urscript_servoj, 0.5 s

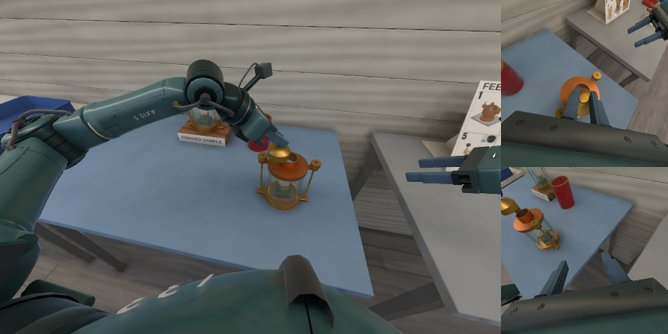R joints 25 71 -14 110 -81 62 -28, 485 -298 193, 49 58 -65, 76 -65 0, 63. L joints 79 43 -68 116 -102 60 15, 473 28 236, 37 -63 -68, -85 -52 1, 19. Torso joints 357. Base. Head 13 44. Camera 110 18 489, 70 16 -70, 22 -98 0
servoj([0.4305, 1.2372, -0.2375, 1.9194, -1.4155, 1.0821, -0.4831]) # right
rq_move(109) # right
servoj([1.3720, 0.7508, -1.1854, 2.0329, -1.7719, 1.0507, 0.2547]) # left
rq_move(212) # left
set_torso([0.357])
set_base([0.000, 0.000, 0.0000])
set_head([0.2234, 0.7687])

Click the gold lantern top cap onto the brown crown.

servoj([0.4304, 1.2367, -0.2373, 1.9184, -1.4148, 1.0822, -0.4843]) # right
servoj([1.3747, 0.7175, -1.1938, 2.0083, -1.7932, 1.0510, 0.2638]) # left
rq_move(255) # left
set_base([0.000, 0.000, -0.0001])
